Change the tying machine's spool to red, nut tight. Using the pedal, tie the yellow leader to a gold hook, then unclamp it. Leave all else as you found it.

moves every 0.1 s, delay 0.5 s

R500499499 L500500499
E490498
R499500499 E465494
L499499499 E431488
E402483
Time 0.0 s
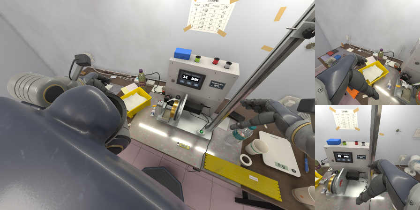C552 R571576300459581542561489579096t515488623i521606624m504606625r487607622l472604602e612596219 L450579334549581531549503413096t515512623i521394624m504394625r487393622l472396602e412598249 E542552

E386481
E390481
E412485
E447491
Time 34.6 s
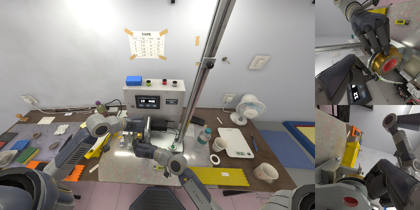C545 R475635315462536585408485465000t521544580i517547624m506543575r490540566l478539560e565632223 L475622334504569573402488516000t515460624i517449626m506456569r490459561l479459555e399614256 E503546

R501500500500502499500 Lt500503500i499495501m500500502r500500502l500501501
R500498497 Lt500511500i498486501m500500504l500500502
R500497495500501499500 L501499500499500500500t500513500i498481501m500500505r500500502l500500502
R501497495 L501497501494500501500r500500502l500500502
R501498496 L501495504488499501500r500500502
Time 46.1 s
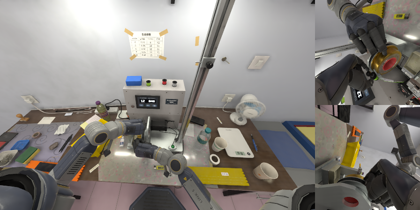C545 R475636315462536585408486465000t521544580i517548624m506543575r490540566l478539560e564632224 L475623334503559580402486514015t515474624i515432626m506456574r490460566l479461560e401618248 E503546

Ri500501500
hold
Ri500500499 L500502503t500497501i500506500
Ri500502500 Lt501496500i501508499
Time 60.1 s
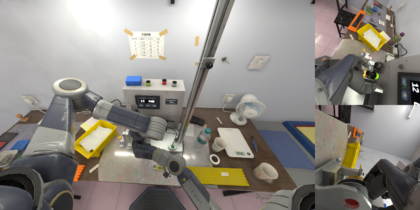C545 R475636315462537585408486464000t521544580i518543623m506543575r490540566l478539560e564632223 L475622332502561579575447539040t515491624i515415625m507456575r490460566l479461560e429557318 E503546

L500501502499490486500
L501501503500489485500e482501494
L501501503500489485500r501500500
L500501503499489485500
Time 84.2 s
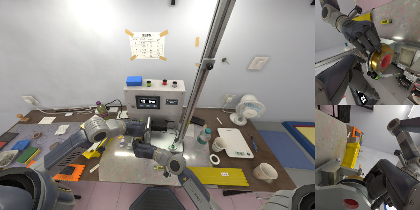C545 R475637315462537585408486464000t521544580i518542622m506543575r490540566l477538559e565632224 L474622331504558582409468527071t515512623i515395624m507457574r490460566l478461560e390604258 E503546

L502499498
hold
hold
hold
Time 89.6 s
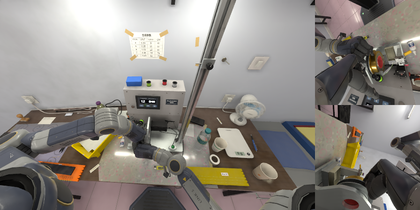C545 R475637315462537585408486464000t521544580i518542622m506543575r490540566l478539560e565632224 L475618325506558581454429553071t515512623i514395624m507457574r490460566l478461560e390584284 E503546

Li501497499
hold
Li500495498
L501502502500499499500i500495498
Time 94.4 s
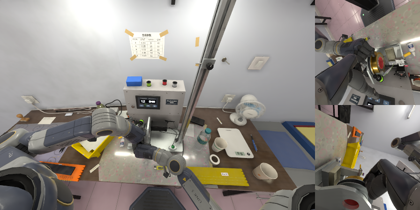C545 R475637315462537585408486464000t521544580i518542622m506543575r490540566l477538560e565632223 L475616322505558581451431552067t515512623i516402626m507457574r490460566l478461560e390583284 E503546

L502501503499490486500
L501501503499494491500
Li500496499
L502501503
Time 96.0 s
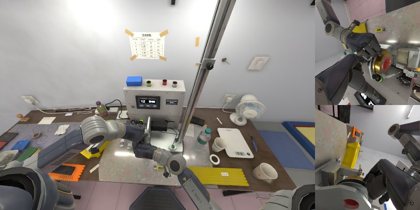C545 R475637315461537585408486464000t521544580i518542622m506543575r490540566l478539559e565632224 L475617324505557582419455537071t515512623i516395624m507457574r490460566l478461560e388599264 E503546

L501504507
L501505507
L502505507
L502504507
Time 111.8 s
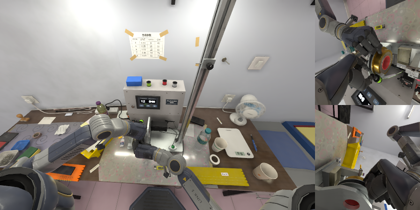C545 R475637315461537584408486464000t521544580i518542622m506543575r490540566l478539559e565632223 L477621328505558581419455538001t517461620i516435627m507455562r490457556l478458551e390600268 E503546

L499500504500505508500i499504500l500500502
Lt500496500i500505500
Lt500496500
Li501506500
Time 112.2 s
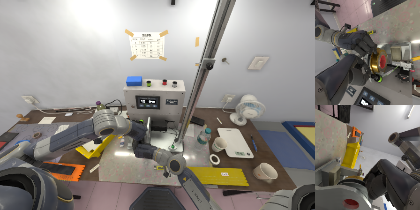C545 R475637315461537585408486464000t521544580i518542622m506543575r490540566l478539559e565632224 L476620327504559581436440547000t516454621i519440625m507457569r490460561l479460555e390592278 E503546

Lt500497499i501505499
L502504505500500500500t500501499i500500499
L502506507t500509500i499492500
Lt500514500i498486500
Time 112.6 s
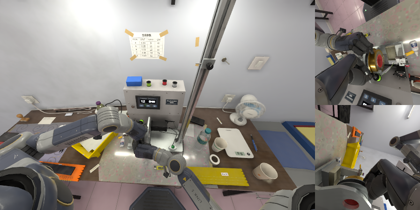C545 R475637315461537585408486464000t521544580i518542622m506543575r490540566l478539559e565632224 L475620328503559581445434550000t515459624i516444626m507457574r490460566l479461559e391587284 E503546

Lt500513500
hold
Li500497500
hold
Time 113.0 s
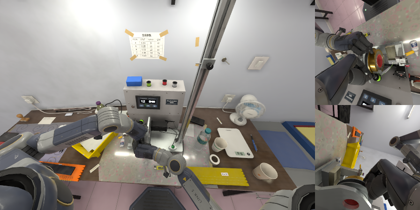C545 R475637315461537585408486464000t521544580i518542622m506543575r490540566l478539559e565632224 L475620328503558581445433550000t515460624i516446625m507457574r490460566l479461559e391587284 E503546

hold
hold
hold
hold
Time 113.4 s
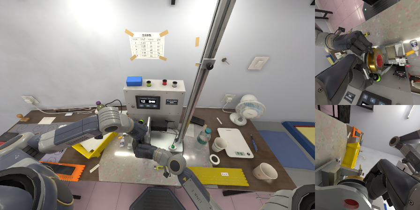C545 R475637315461537585408486464000t521544580i518542622m506543575r490540566l478539559e565632224 L475621329503558581445433550013t515473624i515433626m507457574r490460566l479461559e391588284 E503546

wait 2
L501503506501500500500
L502505508
L502506509
L501505509500501500500
L501504507
hold
Li500497500
hold
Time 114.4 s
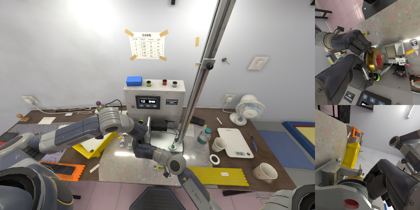C545 R475637315461537585408486464000t521544580i518542622m506543575r490540566l478539559e565632224 L476622330503557582445433549014t515474624i515433626m507457574r490460566l479461559e391588284 E503546

Lt500495500i500503500
hold
Lt500495500
Lt500496500i500504500
Lt500496500i500504500
Lt500501500i500504500
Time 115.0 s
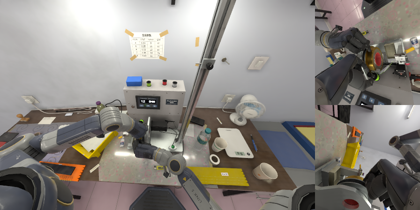C545 R475637315461537585408486464000t521544580i518542622m506543575r490540566l478539559e565632224 L476623332504557582445433550013t515474624i516435625m507457574r490460566l479461559e391589283 E503546

Lt501494498i501505498
Lt502483494i503515494m500500497r500499498l500500498
Lt503473490i505523490r500500497l501500497
Lt503472489i505525489m500500497r500500497
Li505525489m500500497r500500497l501499497
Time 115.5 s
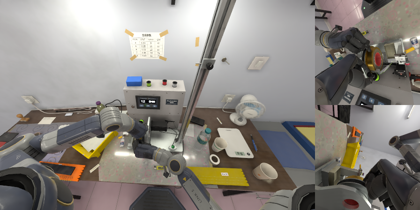C545 R475637315461537585408486464000t521544580i518542622m506543575r490540566l478539559e565632224 L476623332504557582445433550005t515468625i515439626m507457574r490460566l479461559e391589283 E503546

Lm500500497r500500497
Lm500500497r500500497l500500498
Lm500500497r500499497l500500498
hold
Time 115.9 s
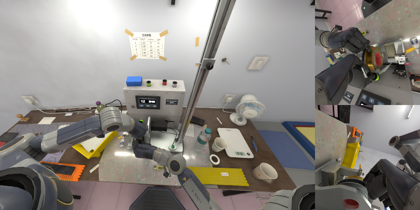C545 R475637315461537585408486464000t521544580i518542622m506543575r490540566l478539559e565632224 L476623332504557582445433550003t515466624i516440625m507457572r490460564l479461557e391589283 E503546

L501501503500499499500m500500497r500499497l500499498
L502501503499494492500
L502501503499489485500m500500497r500499498l500499498
L501501502499487482500
L501501502499488482500
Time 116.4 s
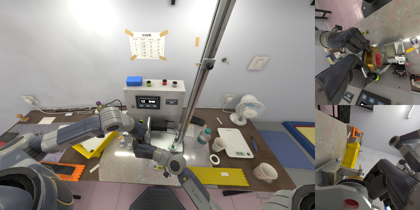C545 R475637315461537585408486464000t521544580i518542622m506543575r490540566l478539559e565632224 L476623332504557582445433550002t515466624i516441625m507456568r490460560l479460554e391589283 E503546

L502501503498488481500m499499499r499498499
L502501503498487481500
L502501503499487482500
L502501503499487482500
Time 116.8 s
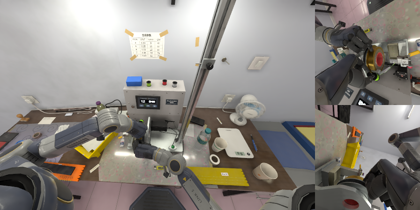C545 R475637315461537585408486464000t521544580i518542622m506543575r490540566l478539559e565632224 L476623332503557582433440544003t515466624i516441625m507456565r490459557l478459552e390593277 E503546

L502501503498487481500
L502501503499488483500
L502501503499493490500
hold
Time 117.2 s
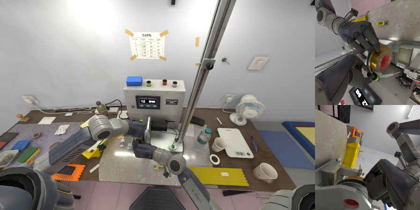C545 R475637315461537585408486464000t521544580i518542622m506543575r490540566l478539559e565632224 L476623332504558582412464530003t515466624i516441625m506456563r490457556l478458551e391605261 E503546

hold
L502501503500500500500t501490497i501509497m500500501
Lt500500499i500499499m500500502r500501501l500500501
Lt500504500i501495500r500501502l500501502
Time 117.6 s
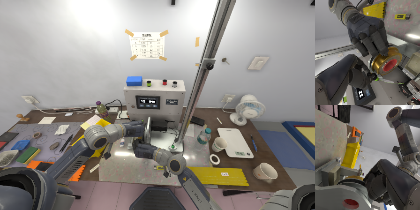C545 R475637315461537585408486464000t521544580i518542622m506543575r490540566l478539559e565632224 L476623332504557582401490511003t515466624i516441625m506455563r489457556l478458551e398614245 E503546

Lt497503500i503496500m500500503r500501503
Lt492500500i507499500l501501502
Lt488496500i510504500m500500502r500500502l501500502
L500502503t490494500i510506500m500500502
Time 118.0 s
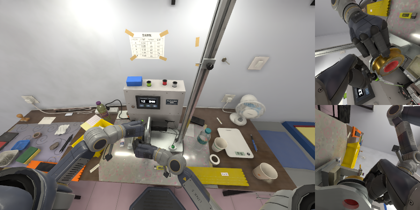C545 R475637315461537585408486464000t521544580i518542622m506543575r490540566l478539559e565632224 L476623332504557582401493509003t515467624i516441625m506455563r489457556l478458551e398615244 E503546

Lt496493500i504507500r500500501
Lt504491499i498509498r500500501l500500501
Lt508489499i494511497
Lt511493499m500500501
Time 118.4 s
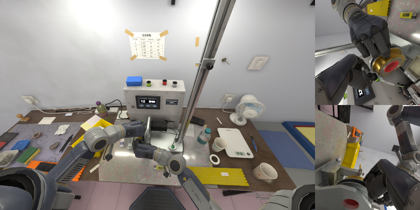C545 R475637315461537585408486464000t521544580i518542622m506543575r490540566l478539559e565632224 L476623332504557582401493509009t511471624i519437625m506455566r490458559l478460553e398615244 E503546

Li496507498
Li496507497r500500501l501500501
Lt510492498
Lt510491497i496508496
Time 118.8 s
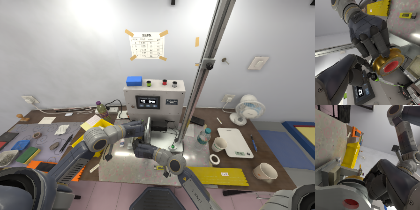C545 R475637315461537585408486464000t521544580i518542622m506543575r490540566l478539559e565632224 L476623332504557582401493509000t503463624i527445624m506455568r490458560l478459555e398614244 E503546

Lt510490497i496508496
Lt509489496i496509496
Lt509488496i497510496m500500501
hold
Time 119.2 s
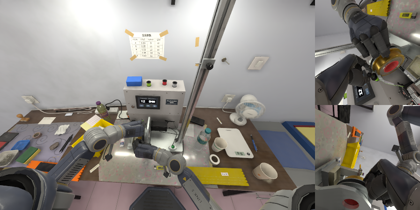C545 R475637315461537585408486464000t521544580i518542622m506543575r490540566l478539559e565632224 L476623332504557582401493509000t506464625i524444625m506456569r490458561l478460555e398614244 E503546

Lt503499500i498500500
Lt502501500i499498500
Lt502503500i499496500
Lt500503499i501497499
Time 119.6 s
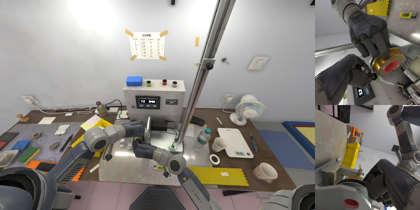C545 R475637315461537585408486464000t521544580i518542622m506543575r490540566l478539559e565632224 L476623332504557582401493509003t511467625i519441625m506455569r490458562l479460556e398614244 E503546

Lt494501499i505499499
Lt489497500i510502500
Lt488494500i511505500
Lt493493500i507506500
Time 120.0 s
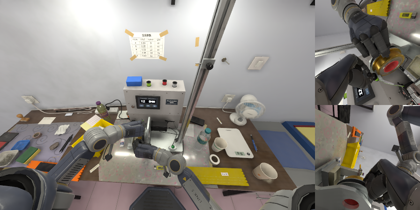C545 R475637315461537585408486464000t521544580i518542622m506543575r490540566l478539559e565632224 L476623332504557582401493509006t515469625i516439625m506455570r490458562l479460556e398614244 E503546

Lt500492499i500508499
Lt506490499i495510498
Lt509489498i494511497
Lt510493500i496507498
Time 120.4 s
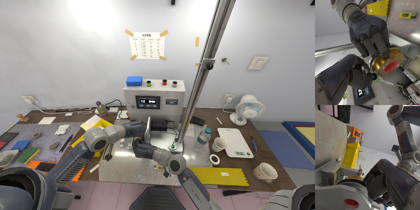C545 R475637315461537585408486464000t521544580i518542622m506543575r490540566l478539559e565632224 L475623332504557582401493509008t510470624i521438625m506455570r490458562l479460556e398614244 E503546

Lt510493499
Lt510493498i496507496
Lt510492497
Lt511491497i496508496
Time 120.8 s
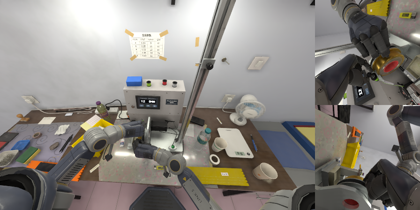C545 R475637315461537585408486464000t521544580i518542622m506543575r490540566l478539559e565632224 L475623332504557582401493509000t504463624i526445625m506455570r490458562l479460556e398614244 E503546

Li496509496
Lt509488496
Li498511496
Lt506487496
